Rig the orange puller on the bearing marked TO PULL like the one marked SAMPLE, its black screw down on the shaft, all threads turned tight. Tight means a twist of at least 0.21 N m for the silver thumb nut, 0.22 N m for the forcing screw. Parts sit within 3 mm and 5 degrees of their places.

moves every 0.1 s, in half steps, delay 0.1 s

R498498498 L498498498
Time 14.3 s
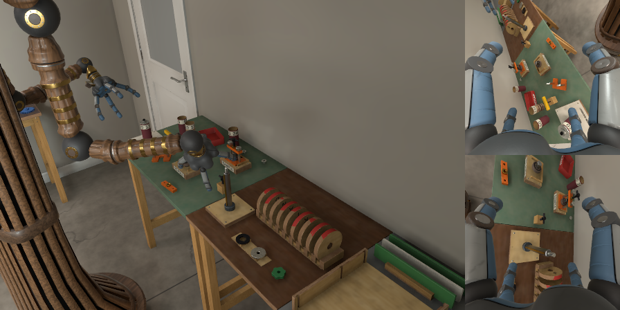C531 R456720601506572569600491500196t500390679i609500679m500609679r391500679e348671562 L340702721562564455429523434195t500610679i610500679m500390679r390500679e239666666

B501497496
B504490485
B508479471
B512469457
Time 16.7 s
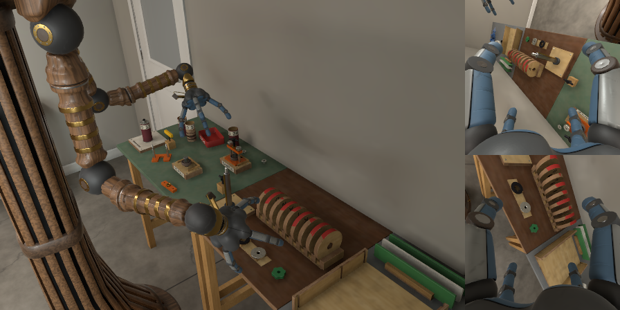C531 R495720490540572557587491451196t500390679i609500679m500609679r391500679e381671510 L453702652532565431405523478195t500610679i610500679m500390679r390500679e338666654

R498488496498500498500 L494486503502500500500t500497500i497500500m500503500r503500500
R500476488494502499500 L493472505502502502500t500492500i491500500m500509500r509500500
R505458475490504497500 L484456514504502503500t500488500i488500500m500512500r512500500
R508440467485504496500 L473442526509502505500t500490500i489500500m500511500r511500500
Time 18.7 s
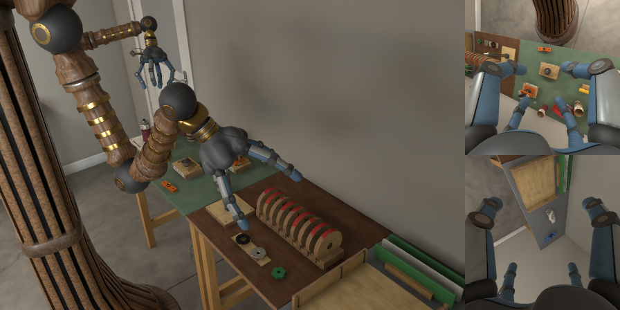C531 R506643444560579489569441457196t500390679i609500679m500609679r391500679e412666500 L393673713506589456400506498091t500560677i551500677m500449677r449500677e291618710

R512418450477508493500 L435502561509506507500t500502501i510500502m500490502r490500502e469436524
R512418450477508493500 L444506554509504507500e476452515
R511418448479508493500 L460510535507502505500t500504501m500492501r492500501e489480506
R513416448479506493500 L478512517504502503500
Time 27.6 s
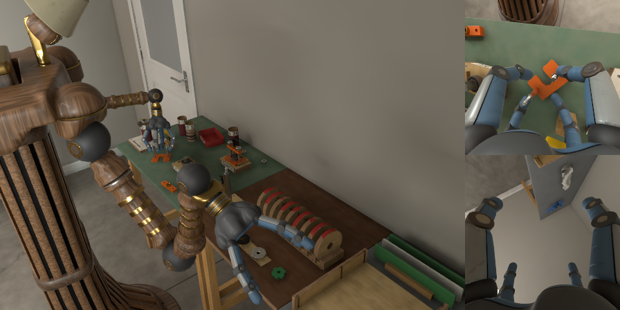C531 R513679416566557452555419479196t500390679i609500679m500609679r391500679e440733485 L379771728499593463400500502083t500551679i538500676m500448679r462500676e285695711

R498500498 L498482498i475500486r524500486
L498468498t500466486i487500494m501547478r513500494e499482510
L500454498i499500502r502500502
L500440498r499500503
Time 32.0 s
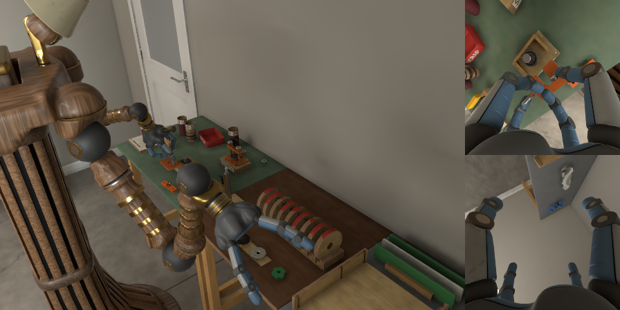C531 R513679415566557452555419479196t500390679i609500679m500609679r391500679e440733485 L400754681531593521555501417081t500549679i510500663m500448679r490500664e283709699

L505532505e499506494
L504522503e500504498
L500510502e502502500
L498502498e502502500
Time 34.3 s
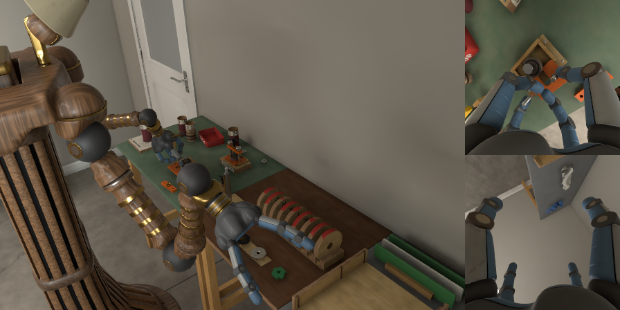C531 R513679416566557452555419479196t500390679i609500679m500609679r391500679e440733485 L409763686530593521557500418081t500549679i510500663m500448679r490500664e288712700

L529494522
L527494521
L525496519
L518496514
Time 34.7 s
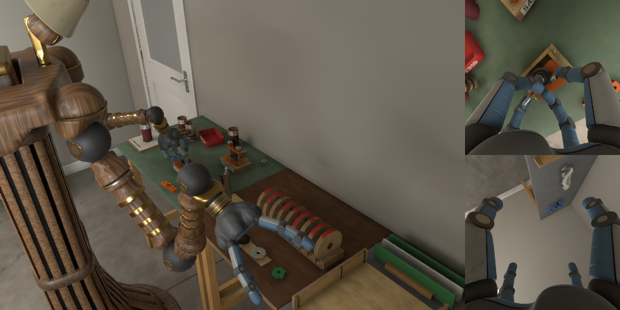C531 R513679416566557452555419479196t500390679i609500679m500609679r391500679e440733485 L416763691529593520557500418081t500549679i510500663m500448679r490500664e294713702

L511496509
L504496503
L502496502t500468487m501548477
hold
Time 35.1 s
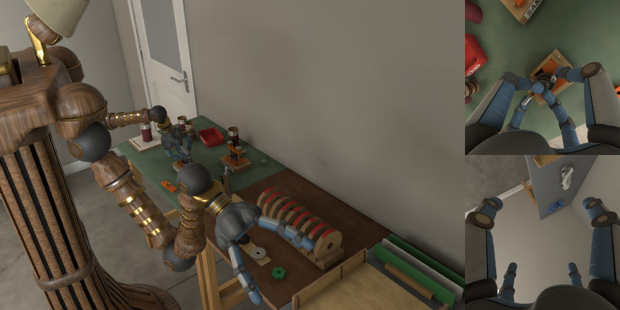C531 R513679416566557452555419479196t500390679i609500679m500609679r391500679e440733485 L418764693530593521557500418081t500549679i510500663m500448679r490500664e297713703

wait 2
L498498500500500500500t500483495m501526491
L498496500t500499500m500501500
L496490499t500501500i501500500m500499500r499500500
L494482497t500501499i502500500m500499500r498500500
L491470495t500501500i503500501m500499500r497500501e503488510
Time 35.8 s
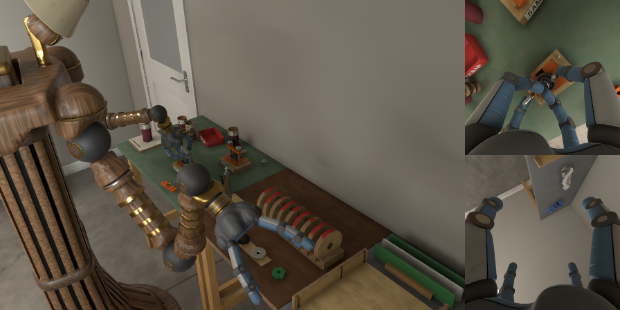C531 R513679416566557452555419479196t500390679i609500679m500609679r391500679e440733485 L418763693530593521557500418086t500551679i510500663m499446679r490500664e297713703

L491460495500502502500t500502500i503500501m500498500r496500501e508482517
L500452500503514506500t500508500i521500509m500493500r479500508e522470531
L513444504506530511500t500509500i536500512m500491500r465500512e539450549
L532440500511556519500t500506500i536500511m500495499r464500511e570420572
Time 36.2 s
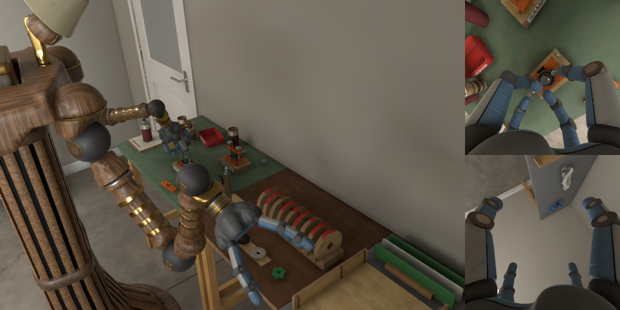C531 R513679415566557452555419479196t500390679i609500679m500609679r391500679e440733485 L418754692529594520553502415091t500555679i517500666m500444679r483500667e299709707

L544442484514580526500t500501500i525500507m500499500r475500507e593398581
L522468451512590529500t500497500i514500503m500503500r486500503e583410562
L486500423510592527500m500504500r493500501e554430539
L463522416509594523500i504500501e536446526
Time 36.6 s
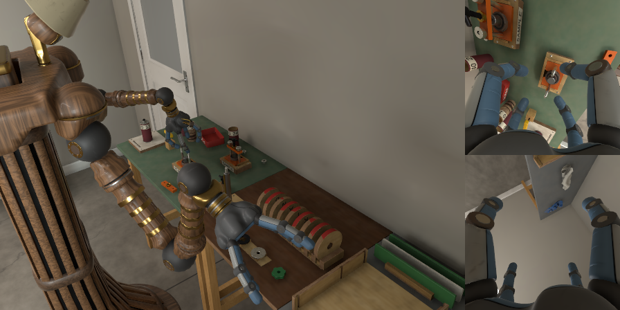C531 R513680416566557452555419479196t500390679i609500679m500609679r391500679e439733485 L424744688521597515499516401100t500559679i554500678m500439679r447500678e316689722

L453534421507594521500e529452520
L449544430503592522500r499500500e526458517
L445552436499592522500e526462513
L444556441497594521500e526464511
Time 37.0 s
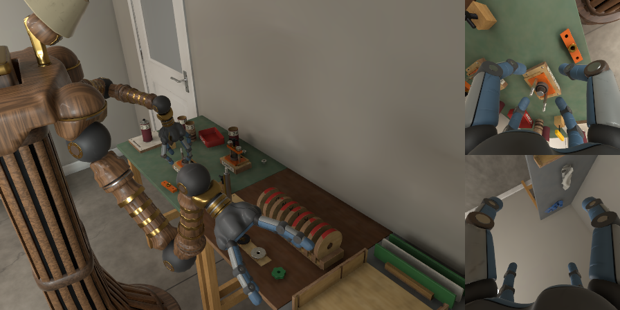C531 R513679415566557452555419479196t500390679i609500679m500609679r391500679e440733485 L415751670513599509431515429096t500558679i557500679m500442679r443500678e323678727

L445558447496592517500e527468509
L450560458494582513500
L458558469493566511500
L476548483497536506500
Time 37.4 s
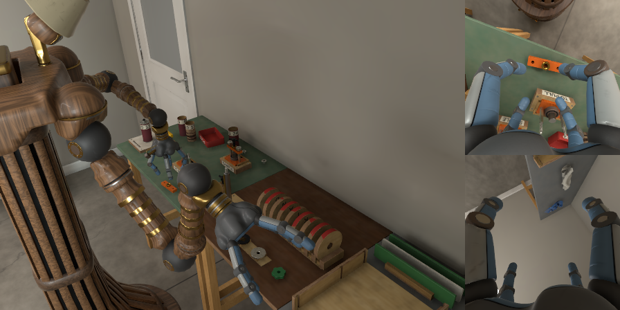C531 R513680415566557452555419479196t500390679i609500679m500609679r391500679e439733485 L402766658502600501400502497096t500558679i557500679m500442679r443500678e330671729

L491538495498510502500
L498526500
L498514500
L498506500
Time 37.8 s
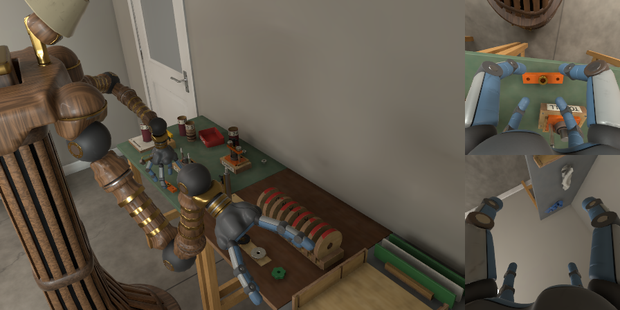C531 R513680416566557452555419479196t500390679i609500679m500609679r391500679e439733485 L400773656500600500400500507095t500558679i557500679m500442679r443500678e330674728

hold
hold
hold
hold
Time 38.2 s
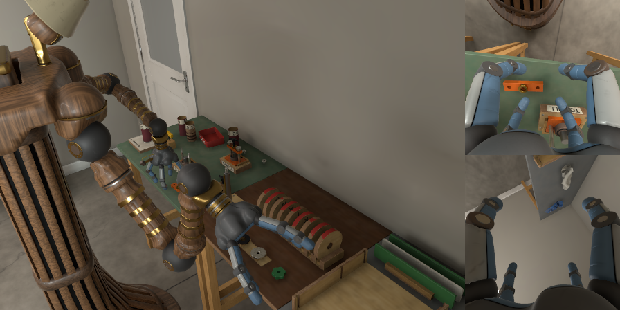C531 R513679415566557452555419479196t500390679i609500679m500609679r391500679e439733485 L400774656500600500400500506095t500558679i557500679m500442679r443500678e330674728

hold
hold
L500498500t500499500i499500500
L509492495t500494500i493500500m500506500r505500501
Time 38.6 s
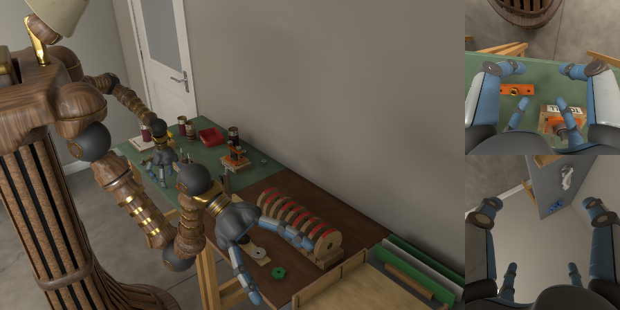C531 R513679416566557452555419479196t500390679i609500679m500609679r391500679e439733485 L400774656500600500400500506095t500558679i557500679m500442679r443500678e330674728

L523486487500502500500t500488500i488500500m500512500r511500501
L548490478t500488500i488500500m500512500r512500500
L565498469500502500500t500496499i494500499m500506499r506500499e579514488
L553506473t500487495i480500493m500520493r520500493
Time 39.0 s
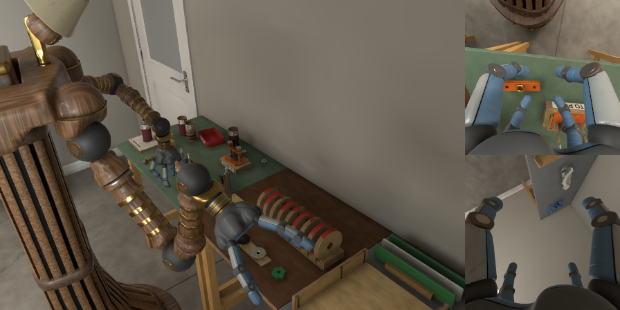C531 R513679416566557452555419479196t500390679i609500679m500609679r391500679e439733485 L408772652500600500400500507072t500545679i546500679m500453679r453500679e342676726

L532512484500502500500t500498499i497500499m500503499r503500499
L513508494500502498500t500490498i487500496m500513496r513500496
Lt500505503i508500504m500493504r493500504
Li507500503r494500503
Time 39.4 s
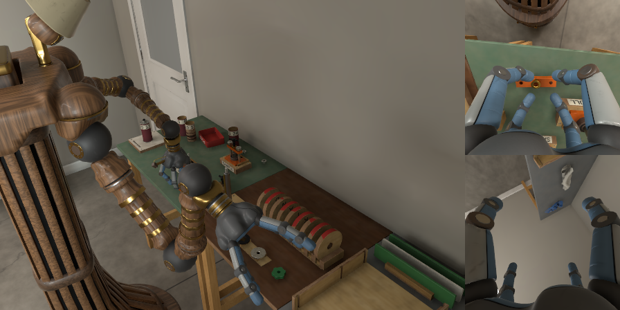C531 R513680415566557452555419479196t500390679i609500679m500609679r391500679e440733485 L415774649499600500400499509057t500539677i537500676m500463676r463500676e347678724

hold
hold
hold
L515500492
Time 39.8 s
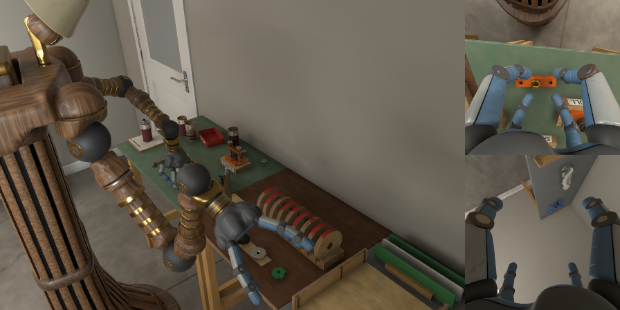C531 R513679415566557452555419479196t500390679i609500679m500609679r391500679e440733485 L415774649500600500400500509067t500544679i543500679m500457679r457500679e347678724

L528500484500498500500
L521500487
hold
hold
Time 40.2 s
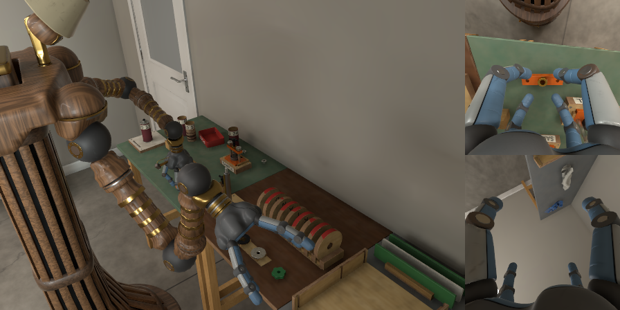C531 R513680415566557452555419479196t500390679i609500679m500609679r391500679e440733485 L419775647500600500400500508067t500544679i543500679m500457679r457500679e352679723

hold
hold
hold
L498500502
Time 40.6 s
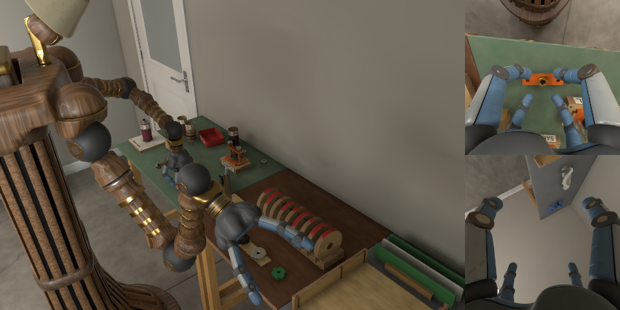C531 R513679415566557452555419479196t500390679i609500679m500609679r391500679e440733485 L419775647500600500400500508067t500544679i543500679m500457679r457500679e352679723

hold
hold
hold
L498510500t500495500i495500500m500506500r505500500
L498522502
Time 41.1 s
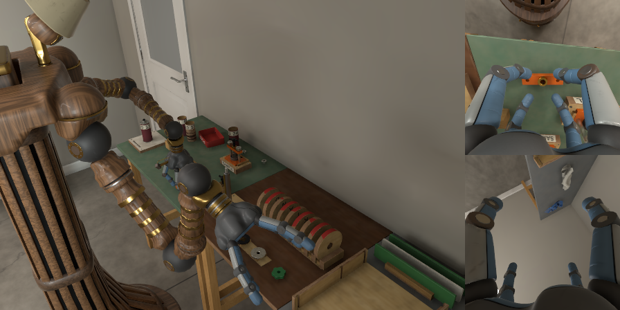C531 R513680415566557452555419479196t500390679i609500679m500609679r391500679e440733485 L419775647500600500400500508067t500544679i543500679m500457679r457500679e351679723

L496526502t500495500i495500500m500506500r505500500
L496526501t500495500i495500500m500506500r505500500
L496520501t500495500i495500500m500506500r505500500
L498512500t500495500i495500500m500506500r506500500
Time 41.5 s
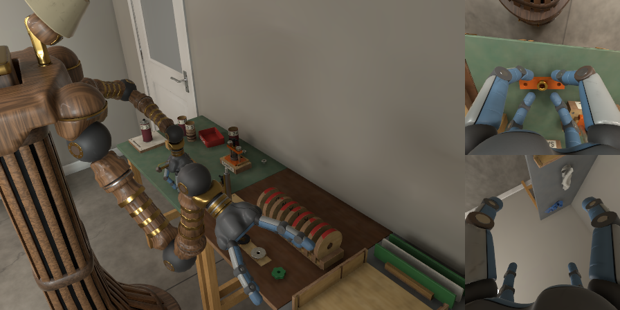C531 R513680415566557452555419479196t500390679i609500679m500609679r391500679e440733485 L419780647500600500400500508054t500537679i538500679m500463679r462500679e351682722

Lt500495500i494500500m500506500r506500500
Lt500495500i495500500m500506500r506500500
Lt500495500i494500500m500507500r506500500
Lt500500499i497500500m501502499r501500500
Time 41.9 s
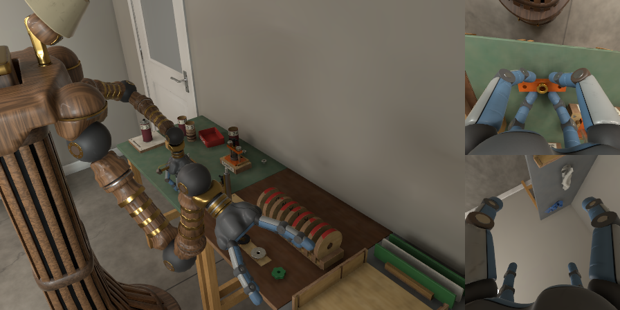C531 R513680415566557452555419479196t500390679i609500679m500609679r391500679e440733485 L419782647500600500400500508041t500531679i532500679m499470680r469500679e351683721

L498500500t500494497i491500496m501510495r509500496
L498502500t500488494i484499491m501518490r517501491
Lt500484492i478499488m501523487r522501488
Li481497490m503520489r519503490
